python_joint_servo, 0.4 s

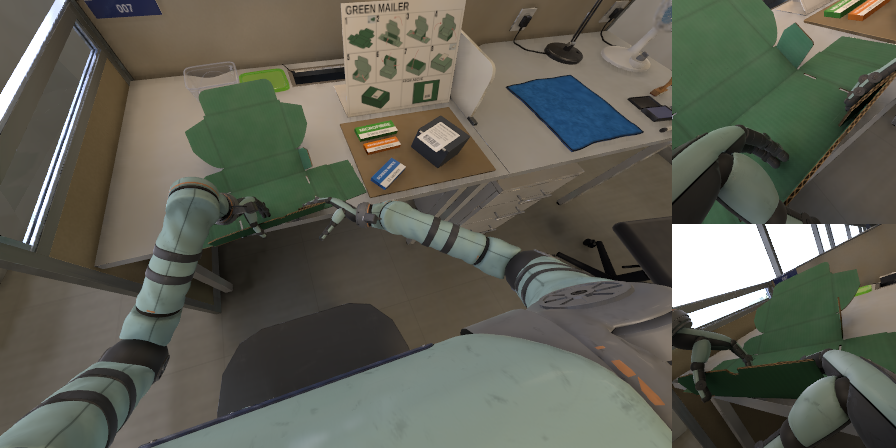R joints 19 46 -39 108 99 -22 25, 416 -67 34, -17 91 -38, 98 18 0, 81, tips 13 -10 103, 18 91 103, 3 91 105. L joints 29 16 -22 110 66 -113 78, 443 58 30, -33 -33 -89, -94 14 30, 62, tips 13 -2 104, 18 -75 105, 3 -78 105. Torso joints 202. Base. Head -16 53. Camera 148 -22 552, 42 -17 -89, -28 -96 5
right.servo_j([0.331, 0.800, -0.687, 1.882, 1.720, -0.381, 0.442])
right.gripper.move(0.081)
right.move_thumb(0.013, -0.010, 0.103)
right.move_index(0.018, 0.091, 0.103)
right.move_middle(0.003, 0.091, 0.105)
left.servo_j([0.512, 0.273, -0.381, 1.924, 1.156, -1.970, 1.369])
left.gripper.move(0.062)
left.move_thumb(0.013, -0.002, 0.104)
left.move_index(0.018, -0.075, 0.105)
left.move_middle(0.003, -0.078, 0.105)
torso.move(0.202)
base.move(0.000, 0.000, 0.000)
head.move(-0.284, 0.932)

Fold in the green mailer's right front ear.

right.servo_j([0.358, 0.797, -0.644, 1.819, 1.863, -0.452, 0.356])
right.move_thumb(0.012, -0.011, 0.103)
right.move_index(0.018, 0.088, 0.105)
right.move_middle(0.003, 0.089, 0.105)
left.servo_j([0.515, 0.270, -0.382, 1.893, 1.166, -1.966, 1.361])
left.gripper.move(0.065)
left.move_thumb(0.012, -0.005, 0.104)
left.move_middle(0.000, -0.089, 0.106)
